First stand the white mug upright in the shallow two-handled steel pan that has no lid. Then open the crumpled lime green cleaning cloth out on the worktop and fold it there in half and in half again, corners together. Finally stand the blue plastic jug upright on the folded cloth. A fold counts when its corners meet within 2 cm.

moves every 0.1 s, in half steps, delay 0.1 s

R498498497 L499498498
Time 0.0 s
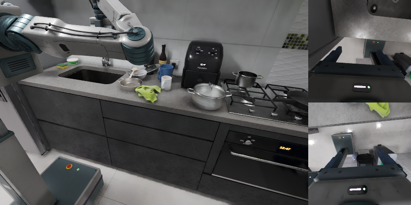C532 R444542441500600500596500472110e491526374 L268558529500600500596500472110e226446474

hold
R493500500500500504500
R485502502499502510500
R473506505500502519500e502504503
R459506509498504527500e500508500 L496498498
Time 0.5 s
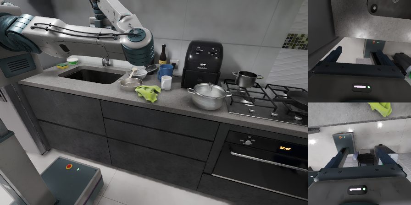C532 R443542442497600500596502472110e491527375 L268558529500600500596500472110e226445474

R445506513497506537500e498506497
R430504516496510547500e500514504
R417500519494514558500e501520509
R408490522490518567500e500526507
R404478527486524575500e499530510
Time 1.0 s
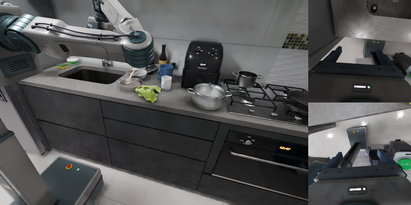C532 R431544445469595498590529466110e491529376 L268559529500600500596500472110e225446474

R401462534482530584500e500532512
R402444543474536591500e500538507
R411426553468542600500e497540507
R426408567460548605500
R452396586451554611500
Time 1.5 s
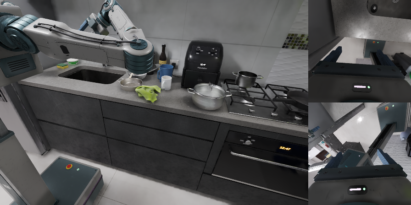C532 R412535453421561499550564442110e491535377 L268558529500600500596500472110e225446474

R486390606441560617500
R526394625430564622500
R568412644420568625500
R612440661410568627500
R655482672400570631500
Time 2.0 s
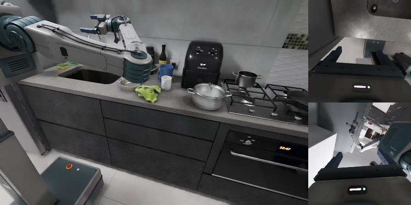C532 R413516475404491527472540413110e489544377 L268558529500600500596500472110e225446474

R691532673394568632500
R713578664393568630500
R724606643397564626500
R723610620405562620500
R718598597418560617500
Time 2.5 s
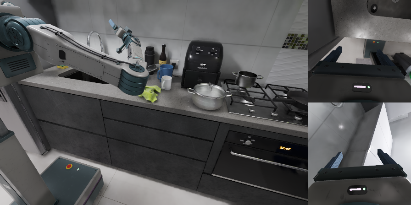C532 R451524508454464581445440442110e485555374 L268558529500600500596500472110e225446474

R710582576432560613500
R702572556443560613500
R690570537450560613500
R678574517459562615500
R661578501465562614500
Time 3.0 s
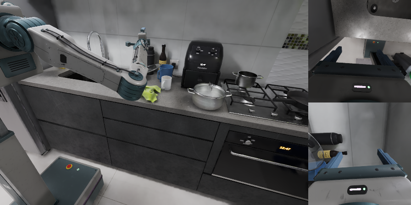C532 R492541521510492599499400492110e483563377 L268558529500600500596500472110e225446474

R640582486473562611500
R619584475475562607500
R596584469479564603500
R576582462481562599500
R555580459482562592500
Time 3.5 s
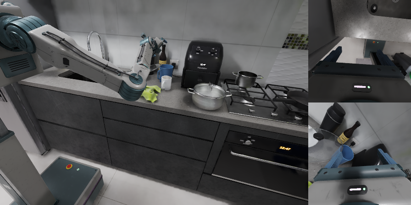C532 R518558519541531586566425495110e482568385 L268558529500600500596500472110e225446474

R538576455483558586500
R524570455483556579500
R512560455483552572500
R501552457484550564500
R493546459484546557500
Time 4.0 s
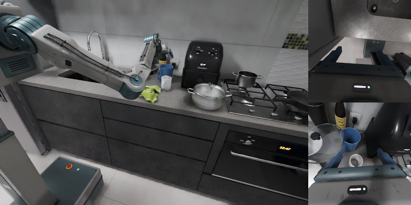C532 R525573511543564563590469470110e481571394 L268558529500600500596500472110e225446474

R488538462486540549500
R487530468487536543500
R486524471487530536500
R487516475490526530500
R487512480490520522500
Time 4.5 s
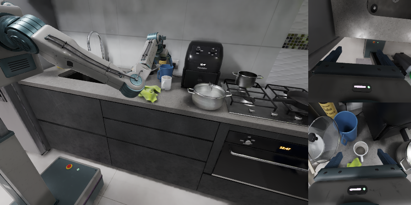C532 R523580504534582546585494448110e480573400 L268558529500600500596500472110e225446474

R488508484493514516500
R491504489495508510500
hold
R498498497499502503500
hold
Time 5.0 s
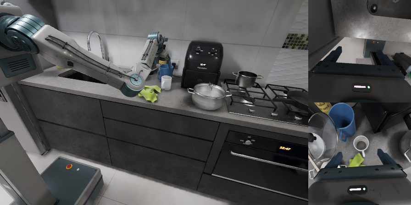C532 R521582502529587540581500442110e480573402 L268558529500600500596500472110e225446474

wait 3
R498496497
R495494496
hold
R495494496
hold
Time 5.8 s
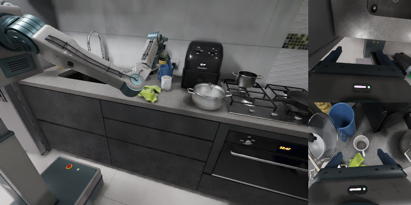C532 R521582502529587540581500441110e480573402 L268558529500600500596500472110e225446474

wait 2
R504504502498490501500
R507512507497480502500
R512522511495468503500
R513528518492458503500
R516532518492454503500
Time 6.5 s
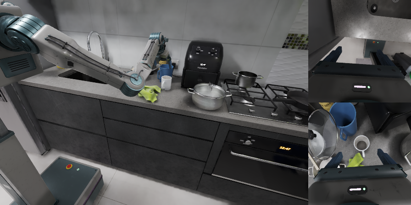C532 R522584503525588541586500448110e480573403 L268558529500600500596500472110e225446474

R517534520492450503500
R516536518492450503500
R518536517491450501500
R518534517491450501500
R518534517490450499500
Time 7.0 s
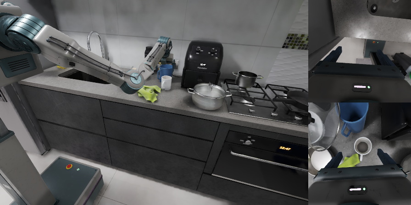C532 R526591507509590542598500479110e478574411 L268558529500600500596500472110e225446474

R518534517490448499500
R518538517490450499500
R514550519490454499500
R512564519492462498500
R504572518494474499500
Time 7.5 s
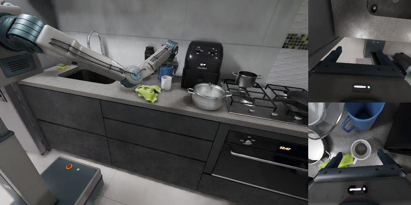C532 R530599510495593536599500513110e476572424 L268558529500600500596500472110e225446474

R501574516
R497568514
R495562510 L498498497
R494542506
R497522502
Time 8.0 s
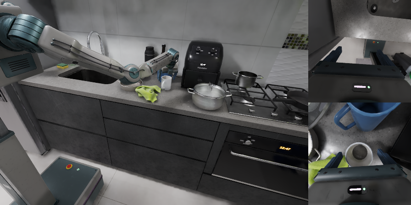C532 R531613514491594533597500524110e472573432 L268558529500600500596500472110e225446474

hold
R497500499500500500460
R497496499500500500460
R497496499500500500460
hold
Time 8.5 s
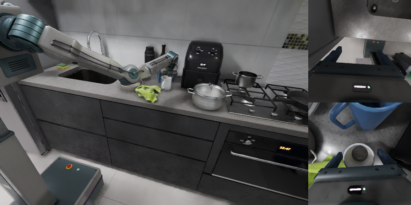C532 R531617515492594533597500524110e471574432 L268558529500600500596500472110e225446474

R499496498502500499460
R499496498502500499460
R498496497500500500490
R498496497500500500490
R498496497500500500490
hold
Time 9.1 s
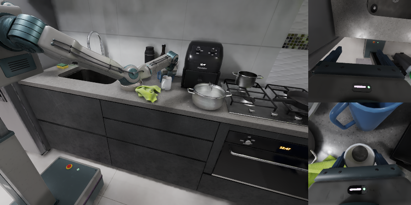C532 R531617515492594533597500524080e471574432 L268558529500600500596500472110e225446474

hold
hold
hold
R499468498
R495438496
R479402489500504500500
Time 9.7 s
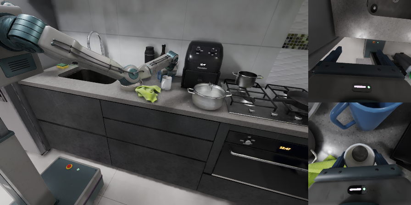C532 R531615515492594533597500524080e472574432 L268558529500600500596500472110e225446474

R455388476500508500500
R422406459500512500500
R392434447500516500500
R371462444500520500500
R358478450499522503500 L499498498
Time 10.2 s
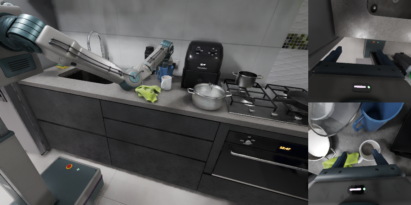C532 R519598509495594534599499517081e474576421 L268558529500600500596500472110e225446474

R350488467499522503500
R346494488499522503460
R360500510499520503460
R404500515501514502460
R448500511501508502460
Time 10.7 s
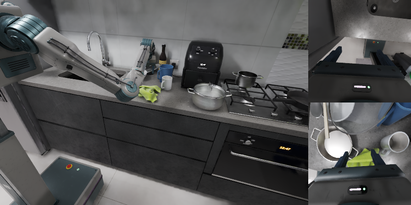C532 R491596505500594534600499502070e472584408 L268558529500600500596500472110e226445474

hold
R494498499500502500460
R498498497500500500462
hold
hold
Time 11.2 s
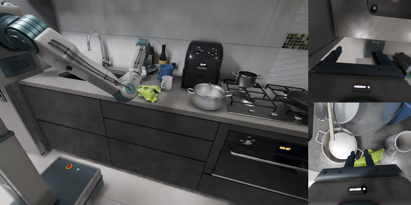C532 R488597506501594534600499499020e469587409 L268558529500600500596500472110e225446474

hold
R526496500500496500530
R555494501500492500540
R594492503500488500540
R618492504500484500540
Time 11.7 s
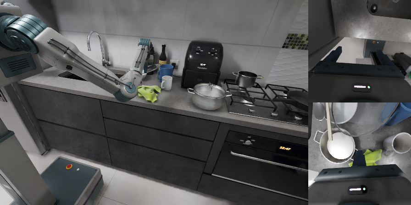C532 R492596507500594534600499502001e470586410 L268559529500600500596500472110e225446474

R629494507500482500540
R628500509500482500540
R617506510500484500540
R605510513502486499538
R593516513502488499500
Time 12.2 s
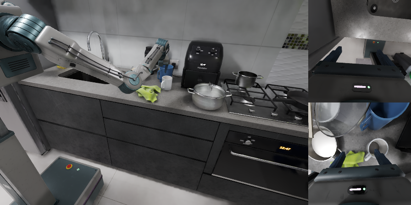C532 R516597509495594533599501514101e475578417 L268558529500600500596500472110e225446474

R584520514502488499500
R565532514
R546542514499494498500
R525552513
R510556513501498497500
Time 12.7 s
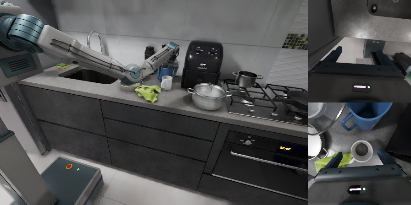C532 R531603511492594533598501520110e475571428 L268558529500600500596500472110e225446474

R501556509
R496556509
R495554508
R495550508
R496534505
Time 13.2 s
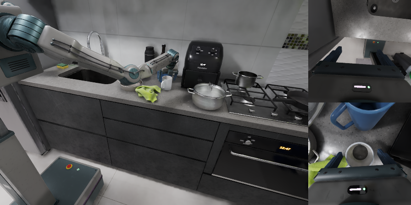C532 R532614514493594534598500521110e472573431 L268558529500600500596500472110e225446474

R497518502
hold
R497498499500500500460
R497496499500500500460
R497496499500500500460
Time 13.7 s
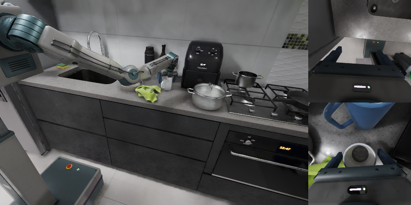C532 R531618514493594534598500521110e471574432 L268558529500600500596500472110e225446474

hold
R499496498500500500460
R499496498500500500460
R498496497500500500490
R498496497500500500490
R498494497500500500490
R498484497
R499472498
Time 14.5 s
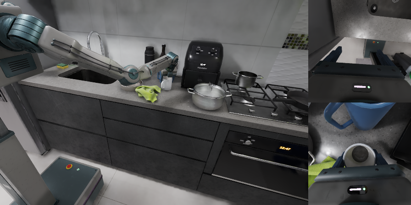C532 R531618515493594534598500521078e471574432 L268558529500600500596500472110e225446474

R499460498
R497456499
R496464498
hold
hold
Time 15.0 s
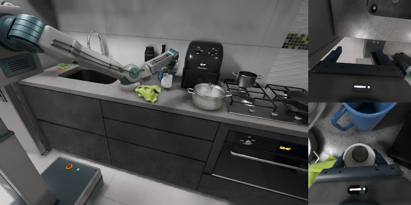C532 R531612515493594533598500521078e472573432 L268558529500600500596500472110e225446474

R498492497
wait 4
R496492498
hold
hold
hold
R492468495
R485444491500502500500
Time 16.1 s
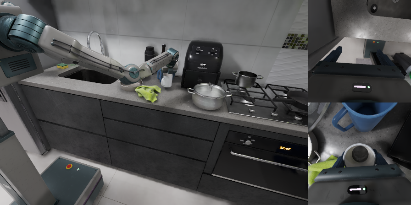C532 R531612515493594533598500521078e472573432 L268558529500600500596500472110e225446474

R458424479500508500500
R427424463500512500500
R398440450500516500500
R377458442500518500500
R364474448500520500500
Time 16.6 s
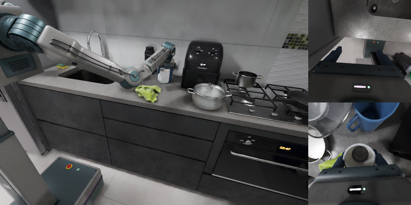C532 R521600509496594534599499514078e475577417 L268558529500600500596500472110e225446474

R357482460499522503500
R355490482499522503500
R353494502499524503500
R356500526501524502500
R361504542501524502500
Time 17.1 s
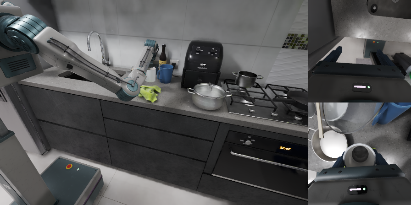C532 R497597504500594534600499501078e473583407 L268558529500600500596500472110e225446474

R367516552500522500500
R379532552500520500500
R408564538500514500500
R442590520
R471592506
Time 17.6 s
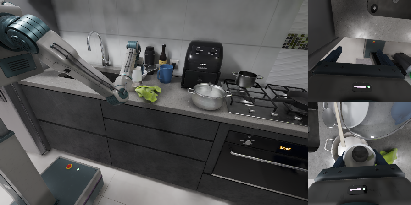C532 R472603514505594534599499486078e455599419 L268559530500600500596500472110e226445474

R490576499
R496544498
R498520497
hold
hold
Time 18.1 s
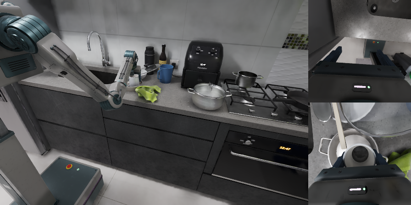C532 R469617514505594534599500485078e448605417 L268558529500600500596500472110e225446474

R499496498
hold
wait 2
R502498499
R503498498
hold
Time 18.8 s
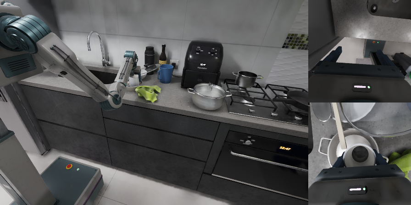C532 R469617515505594534599500485078e448605417 L268559529500600500596500472110e225446474

hold
hold
R501500497500500500516
hold
hold
hold
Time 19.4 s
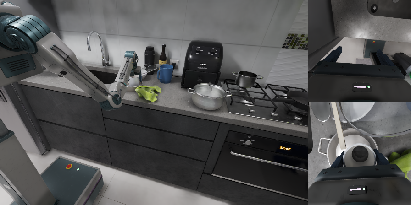C532 R469617515505594534599500485094e448605417 L268559529500600500596500472110e225446474

R499494498
R499474494
R498446489500500500492
R506416472498500501500
R516402454494502501471
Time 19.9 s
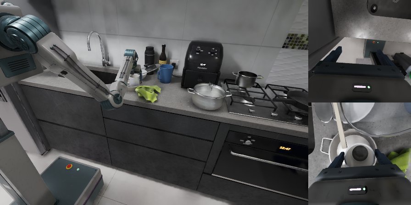C532 R469611513505594534599500485094e451603417 L268559529500600500596500472110e225446474

R541416425488502503500
R562444403482502504469
R580472382475500506500
R586488373473502505490
R587504368470502505490
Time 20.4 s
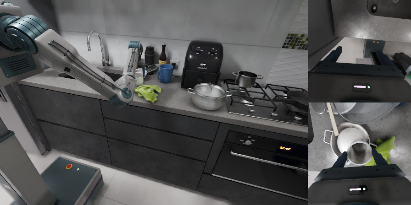C532 R478601498503597524599501484079e465593408 L268559530500600500596500472110e225446474

R586516369467502504490
R582532371465502505500
R577544374464502503500
R575554378464502503500
R571558380464502503500
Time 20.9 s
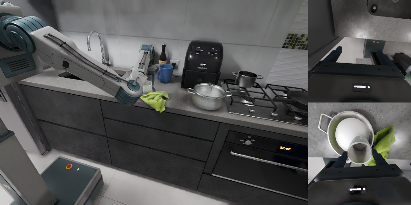C532 R495607473499600502598501482078e478576388 L268558529500600500596500472110e225446474

R561554394467502504500
R553558411472502504500
R537550439480502503500
hold
R518528479
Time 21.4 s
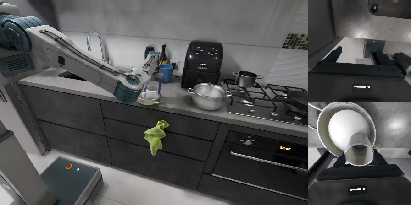C532 R504614457496599484598501481078e481568380 L267559530500600500596500472110e226446474

L508494495
hold
hold
R502514496
L503496498
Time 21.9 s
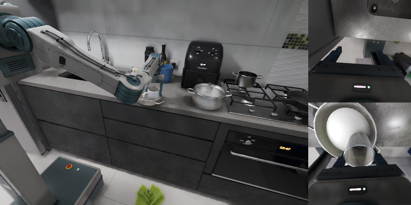C532 R506615456497598483598500481078e481568379 L267559529500600500596500472110e226445474

hold
hold
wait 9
R502504496
R502496496
R497492502
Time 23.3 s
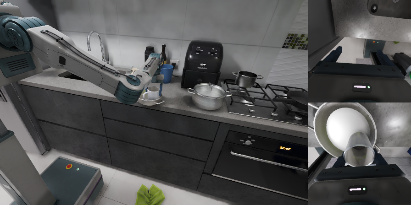C532 R506615456497598483598500481078e481568379 L267559529500600500596500472110e226446474

R494490509
R488492515
R485498514502500499527
R486500511
hold
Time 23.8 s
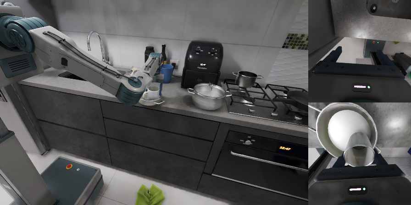C532 R505615457496598483598500481078e481570380 L269558529500600500596500472110e226445474

R496498500500500500500
hold
R499500498
hold
hold
